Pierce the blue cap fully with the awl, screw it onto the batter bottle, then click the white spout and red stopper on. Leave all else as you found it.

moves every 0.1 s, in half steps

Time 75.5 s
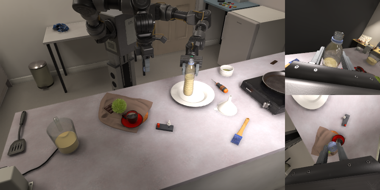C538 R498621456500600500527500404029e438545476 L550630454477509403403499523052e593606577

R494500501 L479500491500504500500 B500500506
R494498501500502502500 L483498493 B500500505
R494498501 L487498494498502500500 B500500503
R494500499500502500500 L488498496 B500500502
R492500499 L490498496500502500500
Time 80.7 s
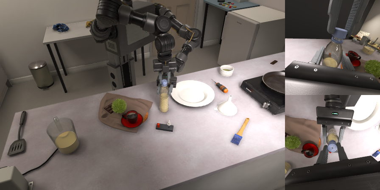C538 R521648465500600500600500505029e462555474 L519663460475509404403500525052e579633569

R500510502500508500500
R500508502500518500500
R500508500500538500500e498518488
R500508500500558500500e495528479
R500506498502584500500
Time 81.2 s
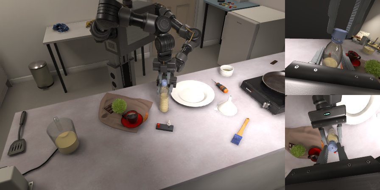C538 R521649466500600499598500480029e461558472 L519663461475509404403500525052e579633569

R498506498502602500500
R498506500500610500500
R500506500500614500500e499514492
R500506500500614500500
R500506500500614500500
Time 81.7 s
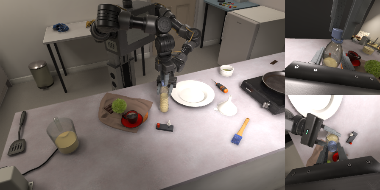C538 R521649466500600500541500409029e461563469 L519663460475509404403499525052e578633569

R500504500502612500500e499514492
R500504500502614500500
R500504500500616500500e502498502
R500504500500614500500
R500504500502612500500e500502500
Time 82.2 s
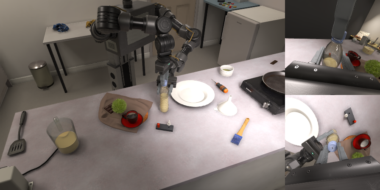C538 R521649466500600500439500421029e460564468 L519663461475509404403499525052e579633569

R500504500502612500500e500498502
R498504500502614500500
R500504500500614500500e500502498
R500504500500616500500e502498500
R500502500502614500500
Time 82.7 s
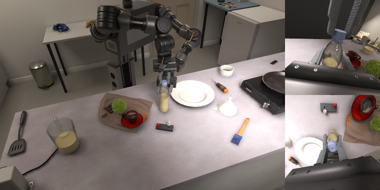C538 R521649466500600500400500509029e460564468 L519663460475509404403500526052e579633569

R500502500502612500500e500500500
R500502500502614500500
R500502502500614500500e500504498
R500502500500612500500e502498502
R500502500500612500500
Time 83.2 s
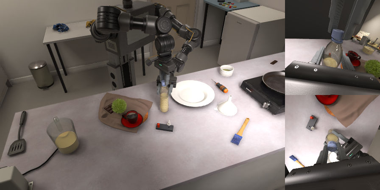C538 R521649466500600500453500588029e460564468 L519663460475509404403500526052e579633569

R500502500500614500500e500500500
R500500500502614500500e500498500
R500500500500612500500
R500500500500612500500e500500500
R500500500500608500500e500496502
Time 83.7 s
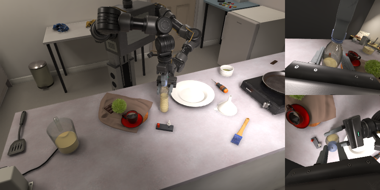C538 R521649466500600500549500587029e460565468 L519663460475509404403500526052e579633569

R500500500500594500500
R500500500500570500510
R500500500500540500500
hold
R498498502500502500500
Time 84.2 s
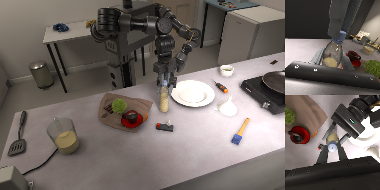C538 R521649465500600500580500559029e461566467 L519663460475509404403500525052e579633569

hold
hold
hold
R502500500
hold
hold
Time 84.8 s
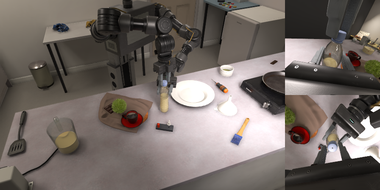C538 R521649466500600500580500560039e461566467 L519663460475509404403500525052e579633569

hold
R498500502500474500500
R498500502500446500500e497488506
R500500502500420500500
R500498502500406500500
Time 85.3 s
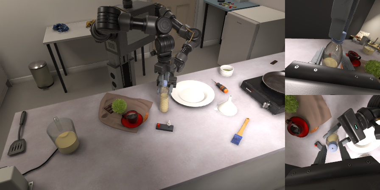C538 R520649466500600500557500582039e460564468 L519663460475509404403500525052e579633569

R500500502500402500500e500482510
R500500500500400500500
R500500500500400500500
R500498500500398498500
R500498500500398498500e498496502
